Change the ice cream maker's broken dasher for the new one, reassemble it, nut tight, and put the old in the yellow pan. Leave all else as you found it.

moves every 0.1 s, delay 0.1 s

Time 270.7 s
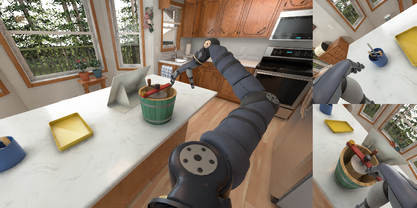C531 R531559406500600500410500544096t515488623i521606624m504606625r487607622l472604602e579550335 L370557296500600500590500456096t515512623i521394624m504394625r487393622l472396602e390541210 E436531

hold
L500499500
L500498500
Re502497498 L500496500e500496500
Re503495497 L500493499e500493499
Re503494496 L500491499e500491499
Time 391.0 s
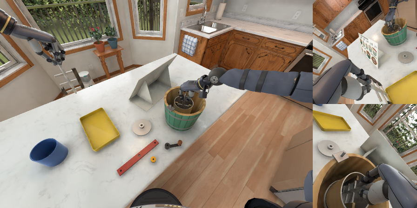C548 R535618369503599510416497554002t515536624i524553625m506555625r490543556l478542551e608546300 L391560366500600500423500437001t516463624i524449626m507444625r490457556l478458551e370546283 E498548

R501496500499500500500t500497500i500504500m500503500
R500488501498500501500t500496500i500504500m500504500
R500478501496500501500t500488500i500514500m500514500r500498504l500498504
R501471500494500502500t500484500i500518500m500517500l500499503
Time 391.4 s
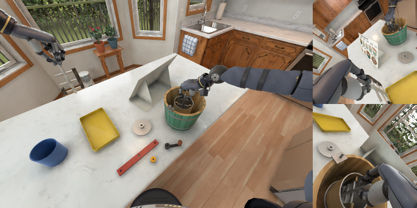C548 R535616369502600508416498554010t515533624i524557625m506558625r490543556l478542551e608546299 L391560366500600500423500437001t516463624i524449626m507444625r490457556l478458551e370546282 E498548

R500471500495500502500t500488500r500498507l501498506e499491500
R500478500496500501500r500500504l501499504e498492501
R500488500r500500502l500500503e498494501
Rr500500502l500500502
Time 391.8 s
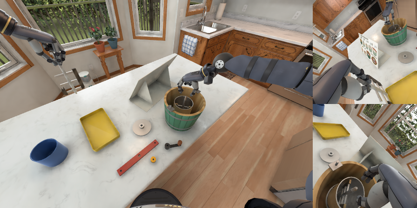C548 R535605369500600501416500554041t515519624i524574625m506575625r490541562l479539557e608543299 L391560366500600500423500437001t516463624i524449626m507444625r490457556l478458551e370546283 E498548

Rr500500502
hold
Rr500500502l501500501
hold
R500501500r500499501
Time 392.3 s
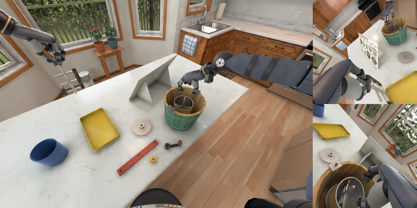C548 R535604369500600500416500554042t515518624i524575625m506575625r490541565l479539559e608542299 L391560366500600500423500437001t516463624i524449626m507444625r490457556l478458551e370546282 E498548

Rr500499501
hold
hold
R485495495500505500500t500496500i499504500m500504500
R468491490499510500500
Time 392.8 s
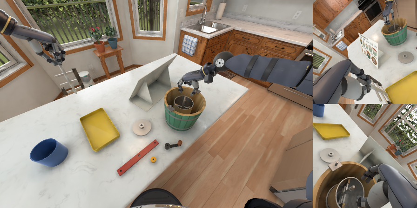C548 R535605369500600500416500554042t515518624i524575625m506575625r490540566l479539559e608543299 L391560366500600500423500437001t516463624i524449626m507444625r490457556l478458551e370546282 E498548

R455494487500513500500e479477513
R450501486500515500500e471475517
R448506486500516500500
R450511486500516501500
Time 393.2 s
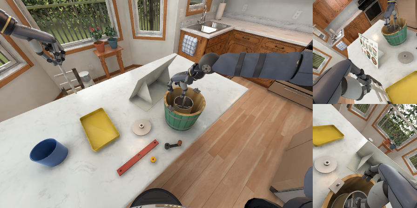C548 R518603364500600500427500568049t515514624i523579625m506579625r490540566l479539559e599534305 L391560366500600500423500437001t516463624i524449626m507444625r490457556l478458551e370546283 E498548

R455520487500515501500
R460529488500514500500
R465536490500512500500e463519521
R469541492500511501500e464526519
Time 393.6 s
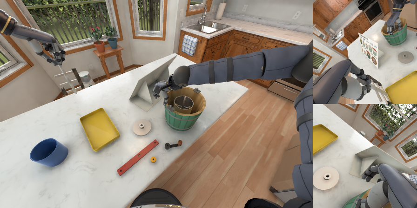C548 R498611359501600500444501583050t515514624i523579625m506579625r490540566l479539559e583533314 L391560366500600500423500437001t516463624i524449626m507444625r490457556l478458551e370546282 E498548

R471543492500510501500e468531516
R472544492501509501500e468533513
R474545492501508500500
R474544492500508500500e470544506 Le500500499
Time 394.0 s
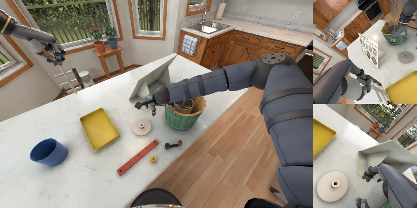C548 R485629355500600500457500590050t515514624i523579625m506579625r490540566l479539559e568545321 L391560366500600500423500437001t516463624i524449626m507444625r490457556l478458551e370546282 E498548

R474542493500508500500e474549502
R477540493501508500500e473542499
R483531494501506500500
R489520496500504500500
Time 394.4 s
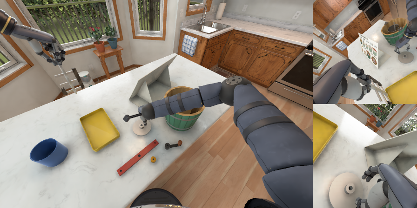C548 R474648352500600500468500595050t515514624i523579625m506579625r490540566l479539559e555564322 L391560366500600500423500437001t516463624i524449626m507444625r490457556l478458551e370546282 E498548

R494509498
hold
hold
hold
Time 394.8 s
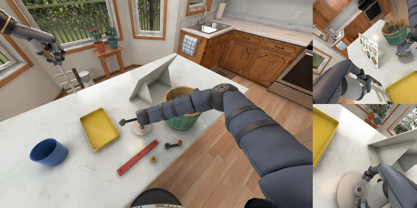C548 R471653351500600499471501596050t515514624i523579625m506579625r490540566l479539559e551569322 L391560366500600500423500437001t516463624i524449626m507444625r490457556l478458551e370546283 E498548

hold
hold
R500500500
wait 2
R501508499t500505500i500496500m500496500
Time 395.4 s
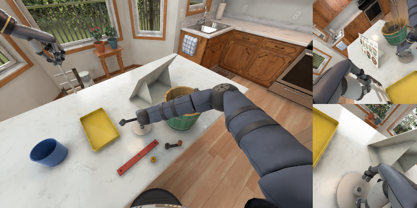C548 R471653351500600500471500596050t515514624i523579625m506579625r490540566l479539559e551569322 L391560366500600500423500437001t516463624i524449626m507444625r490457556l478458551e370546283 E498548

R501516499501500500500t500506500m500495500
R500517499i500495500m500495500
R500513500t500504500i500496500m500495500
Rt500503500i500496500m500495500
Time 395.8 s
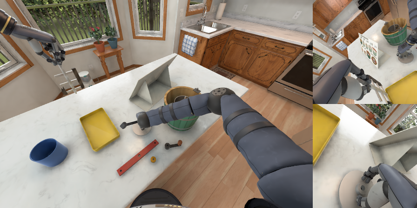C548 R471659351500600500471500596039t515520624i523574625m506574625r490540566l479539559e550573321 L391560366500600500423500437001t516463624i524449626m507444625r490457556l478458551e370546282 E498548

R501502500t500503500i500496500m500495500
Rt500503500i500496500m500495500
Rt500503500i500496500m500495500
Rt500503500i500496500m500495500
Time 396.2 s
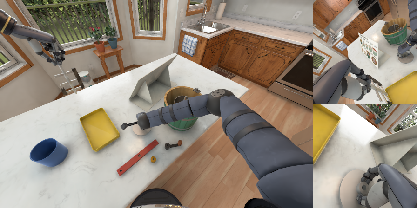C548 R471660351500600500471500596032t515523624i523570625m506568625r490540566l479539559e550574321 L391560366500600500423500437001t516463624i524449626m507444625r490457556l478458551e370546283 E498548

Rt500503500i500496500m500495500
Rt500499500i500496500m500499500
Rt499500500i501500500m500499499
R500500499t500506499i500499499m500496498r500500499
Rt501513498i500497499m500494498r500500497l500500498
Rt501515496i499494498m500493497
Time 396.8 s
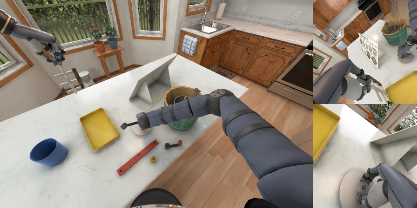C548 R471660351500600500471500596026t515524624i524566625m506565625r490540566l479539559e550574321 L391560366500600500423500437001t516463624i524449626m507444625r490457556l478458551e370546282 E498548

Rt501514497r500500497l501500497
R500499500i499493498m499491497r500500497
R500494500l501501498e499492502
R501488500t501514497i499494499r500500497l500500498
R503479500l500500498
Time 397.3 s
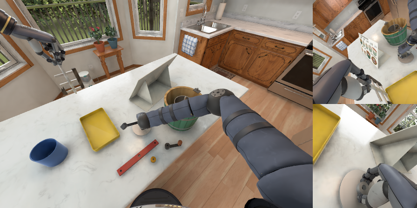C548 R471660351500600500471500596024t515525624i524565625m506564625r490540562l479540556e549573321 L391560366500600500423500437001t516463624i524449626m507444625r490457556l478458551e370546282 E498548

R506470501500499500500m500493498r500501497l500500498
R510461502500497500500
R515455503500495500500m500492497r500501498l500501498e522466503
R518452503499494500500e526461501
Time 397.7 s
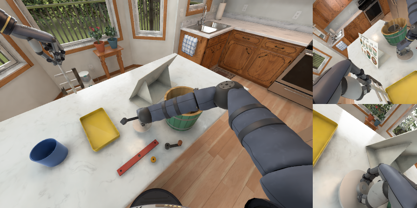C548 R473648352500600501469499595024t515526624i524565625m506564626r490541559l479540553e555565322 L391560366500600500423500437001t516463624i524449626m507444625r490457556l478458551e370546282 E498548

R520451504499493500500e530462498 Le501501502
R521450504500493500500r500501499l500501499e532463494
R522449504500493500500e529466492
R522450504499493500500e530468489
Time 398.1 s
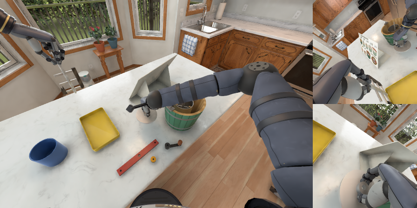C548 R482626353500600501460499592024t515526624i524565625m506564626r490541557l478541552e567549321 L391560366500600500423500437001t516463624i524449626m507444625r490457556l478458551e370545283 E498548

R523452504499493500500r499501499e530468486
R529458505500491500500
R535465507500488500500
R544476509500486500500
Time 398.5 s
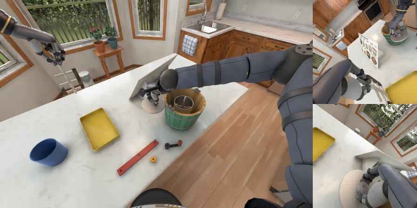C548 R490609355500600500451500587024t515526624i524565625m506564626r490542556l478542551e581536316 L391560366500600500423500437001t516463624i524449626m507444625r490457556l478458551e370546283 E498548

R551485510500484500500
R554492510500483500500e542505473
R552494511500483500500e535507475
R548497510500484500500
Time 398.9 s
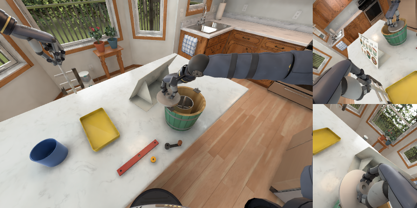C548 R512599359499600500431499573024t515526624i524565625m506564626r490542556l478542551e599536305 L391560366500600500423500437001t516463624i524449626m507444625r490457556l478458551e370546282 E498548

R541499508500486500500
R531500506500489499500
R521500504500493499500
R510500501
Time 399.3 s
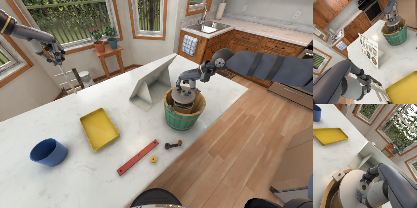C548 R530599363499600500418499557024t515526624i524565625m506564626r490542556l478542551e609541297 L391560366500600500423500437001t516463624i524449626m507444625r490457556l478458551e370546282 E498548

hold
hold
hold
R500499500500499500500
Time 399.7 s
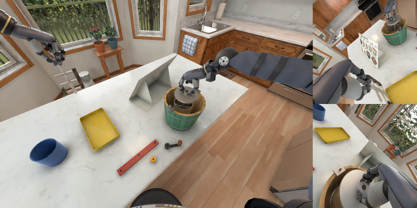C548 R533599364500600500417500555024t515526624i524565625m506564626r490542556l478542551e610542296 L391560366500600500423500437001t516463624i524449626m507444625r490457556l478458551e370546282 E498548

hold
R500503500
R500508499501500501500
R500513500502500501500t500514496r500501499
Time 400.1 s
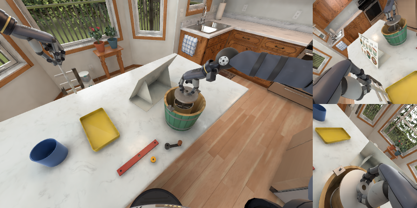C548 R533599364500600500416500555024t515526624i524565625m506564626r490542556l478542551e610543297 L391560366500600500423500437001t516463624i524449626m507444625r490457556l478458551e370546282 E498548

R501514501
R502512504
R503508510
R503504513e495499505
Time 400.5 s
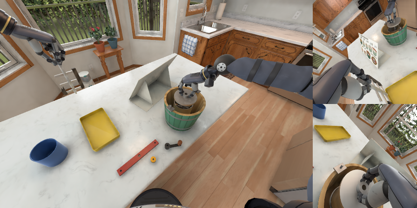C548 R533605365499600502416498555024t515526624i524565625m506564626r490543556l478542551e611545297 L391560366500600500423500437001t516463624i524449626m507444625r490457556l478458551e370546283 E498548

R503503511e495499505
R503502507
R501500503
hold
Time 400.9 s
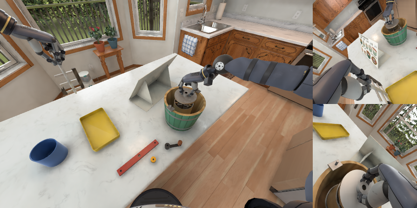C548 R535607369499600502416498554024t515526624i524565625m506564626r490543556l478542551e609546299 L391560366500600500423500437001t516463624i524449626m507444625r490457556l478458551e370546282 E498548

hold
hold
R500506499
R500512499
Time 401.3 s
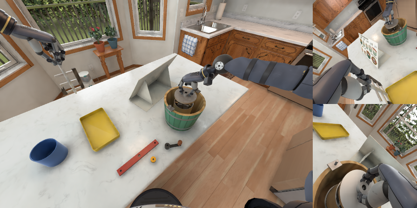C548 R534607370499600502416498554024t515526624i524565625m506564626r490543556l478542551e608546299 L391560366500600500423500437001t516463624i524449626m507444625r490457556l478458551e370546283 E498548

R501518499
R501519500
R500520500
R500518500
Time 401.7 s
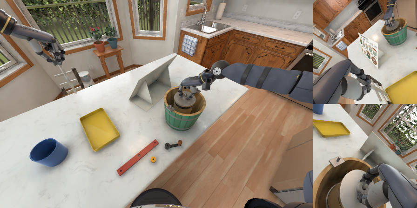C548 R535613369499600502416498555024t515526624i524565625m506564626r490543556l478542551e608549300 L391560366500600500423500437001t516463624i524449626m507444625r490457556l478458551e370546283 E498548

R500515499
R500510499
hold
R500500500
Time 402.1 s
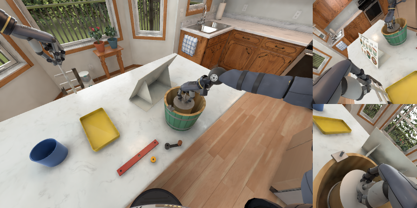C548 R535621369499600502416498555024t515526624i524565625m506564626r490543556l478542551e608552300 L391560366500600500423500437001t516463624i524449626m507444625r490457556l478458551e370546282 E498548

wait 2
R500500500t500507499i500497499m500496499
R500499500t500501500i500499500m500499500
R500494499t500499500i500502500m500502500
R500488499t500498500i500503500m500503500e501493499
R500478500t500497500i500504500m500504500e502487497
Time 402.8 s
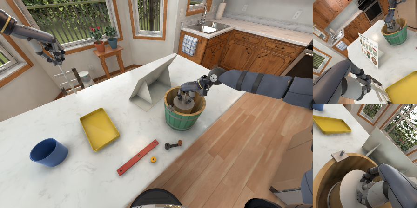C548 R534620369499600502416498555027t515524624i524566625m506565626r490543556l478542551e608552300 L391560366500600500423500437001t516463624i524449626m507444625r490457556l478458551e370546282 E498548

R499471498t500492500i500508500m500510500r500499502l500499502
R494466493500501500500t500490500i500511500m500513499r501497503l500499504
R487463487500502500500t500493500i500509500m500510499r500498506l500499503
R476476476499503500500r500499504l501499505
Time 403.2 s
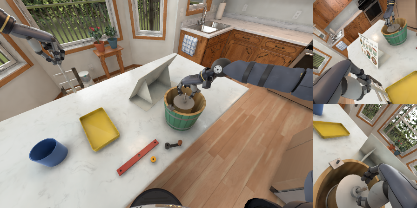C548 R534610369499600502416498555039t515519624i524572625m506573626r490542557l478541552e609546299 L391560366500600500423500437001t516463624i524449626m507444625r490457556l478458551e370545283 E498548

R468491467499505500500i500502500e496482501
R463502464500505500500r500500502l501499504
R463508464500505500500r500500502
R464515465499505500500r500500502
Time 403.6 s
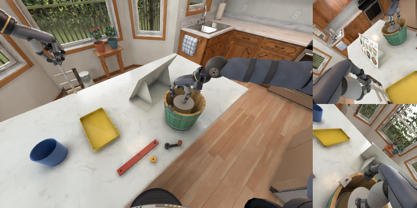C548 R523602358499600502420498560051t515514624i524579625m506580625r490541562l478540557e607539299 L391560366500600500423500437001t516463624i524449626m507444625r490457556l478458551e370546283 E498548

R466519466499505500500r500500502l500500501
R468525468499505500500r500500502
R470529470499504500500r500500502
R472533471499504500500
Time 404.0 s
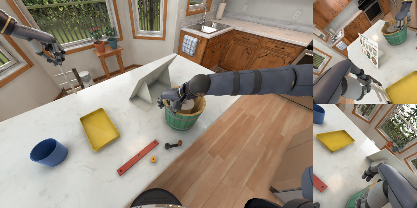C548 R506611341500600501425499566051t515514624i524579625m506580625r490540565l478539559e600541306 L391560366500600500423500437001t516463624i524449626m507444625r490457556l478458551e370546283 E498548

R473535472500504500500 Lt500485494m499511494
R473535473500504501500e472531518
R473535474500504501500
R473535473500504500500
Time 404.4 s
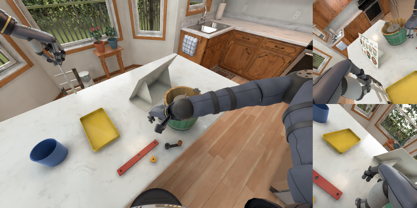C548 R494626329500600501429499570051t515514624i524579625m506580625r490540566l478539560e589553314 L391560366500600500423500437001t516463624i524449626m507444625r490457556l478458551e370546283 E498548

R473535473500504500500
R473535473500504500500e464537507
R474536473500504500500e463536504
R474534474500503500500
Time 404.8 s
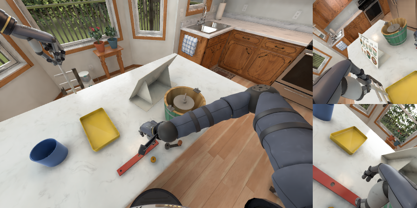C548 R482641318500600500433500574051t515514624i524579625m506580625r490540566l478539560e575569318 L391560366500600500423500437001t516463624i524449626m507444625r490457556l478458551e370546282 E498548

R476531476500503500500
R482523482500502500500
R489516488500502500500
R495508494
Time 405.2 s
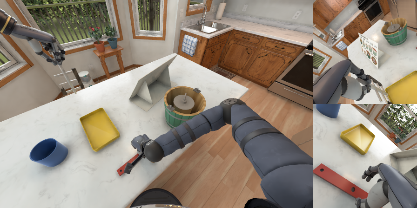C548 R472654308500600500436500577051t515514624i524579625m506580625r490540566l478539560e561583317 L391560366500600500423500437001t516463624i524449626m507444625r490457556l478458551e370546283 E498548

hold
hold
R501508499500498500500t500504500i500496500m500496500
R501517498t500505500i500495500m500495500e500506497
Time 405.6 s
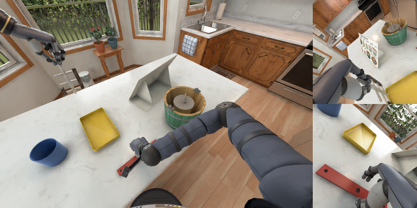C548 R471656307500600500437500578051t515514624i524579625m506580625r490540566l478539560e559585316 L391560366500600500423500437001t516463624i524449626m507444625r490457556l478458551e370546283 E498548

R501517498500499500500t500505500i500495500m500495500
R501512499t500505500i500495500m500495500
R500506499t500504500i500495500m500495500
R500502500t500504500i500495500m500495500
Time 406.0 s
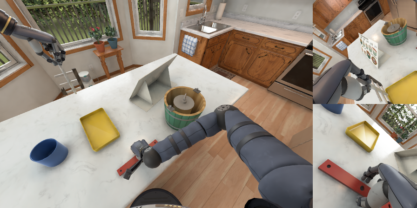C548 R471663306500600500436500577040t515519624i524574625m506574625r490540566l478539560e559589315 L391560366500600500423500437001t516463624i524449626m507444625r490457556l478458551e370546283 E498548

R500500500t500504500i500495500m500495500
Rt500504500i500495500m500495500
Rt500505500i499500500m501500500
Rt500501500i500499500m500499500
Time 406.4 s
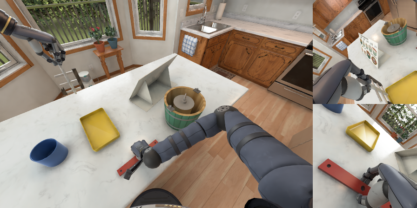C548 R471663306500600500436500577030t515523625i524568626m506568626r490540566l478539560e559589315 L391560366500600500423500437001t516463624i524449626m507444625r490457556l478458551e370546282 E498548

Rt500506499i499496499m500497499r500500499l500500499
Rt501511497i499492498m499493498r500500497l501500497
Rt501514496i499491498m500492497
Ri499492498r500500497
Rt501515496i499492498r500500497l501500498
Rm499493498l501500498
Rr500500497l500500498
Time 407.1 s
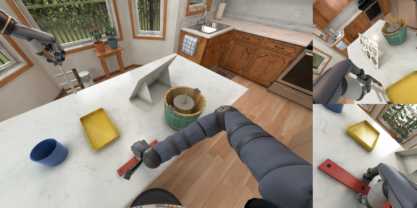C548 R471663306500600500436500577027t515525624i523567625m507567625r490540562l479539556e559589315 L391560366500600500423500437001t516463624i524449626m507444625r490457556l478458551e370546282 E498548

R500494500l500500498
R501488500r500501497l500500498
R502480502
R504472504r500501498l500501498e506481508
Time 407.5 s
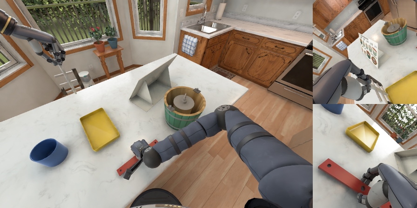C548 R471661306500600500436500576027t515525624i523567625m506567625r490540559l479539554e560588315 L391560366500600500423500437001t516463624i524449626m507444625r490457556l478458551e370546282 E498548

R508463507e510474509
R511457510e515468509
R515454513r499501499l500501499e519464507
R516453515e521464504
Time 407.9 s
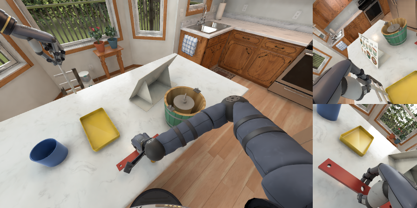C548 R474646309500600500436500577027t515525624i523567625m506567625r490541557l479540552e564577319 L391560366500600500423500437001t516463624i524449626m507444625r490457556l478458551e370546282 E498548

R517452515e524461502
R517452515r500502499l500501500e523461499
R517453516e524462496
R518454516e525464493 Le500499500
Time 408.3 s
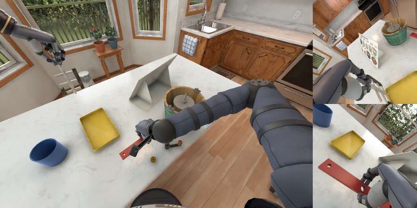C548 R481626316500600500436500577027t515525624i523567625m506567625r490542556l478541551e574561320 L391560366500600500423500437001t516463624i524449626m507444625r490457556l478458551e370546282 E498548

R521456519e527468488
R524461522e531473485 Le500500500
R530472528e535481481
R535483533500501500500e536489479
